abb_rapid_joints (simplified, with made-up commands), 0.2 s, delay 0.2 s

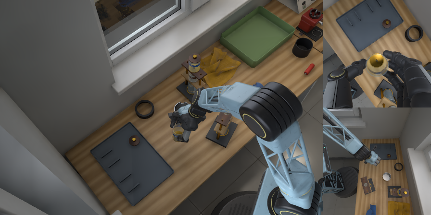R joints 1 22 -28 130 58 31 -14, 580 -163 234, 31 15 -94, 45 -89 0, 53, tips 0 -39 175, 30 24 178, 0 37 178, -30 24 178. Torso joints 532. Camera 340 422 1564, 24 -43 -87, -91 -41 -5
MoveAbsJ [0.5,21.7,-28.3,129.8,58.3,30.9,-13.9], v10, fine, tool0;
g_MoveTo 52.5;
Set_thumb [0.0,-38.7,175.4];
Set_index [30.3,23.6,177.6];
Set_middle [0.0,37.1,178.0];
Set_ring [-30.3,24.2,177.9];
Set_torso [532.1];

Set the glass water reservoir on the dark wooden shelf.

MoveAbsJ [4.6,15.5,-34.7,130.5,47.5,37.8,-13.5], v300, fine, tool0;
g_MoveTo 37.6;
Set_thumb [0.0,-27.2,172.9];
Set_index [30.3,18.2,176.0];
Set_middle [0.0,30.3,177.0];
Set_ring [-30.3,17.9,176.1];
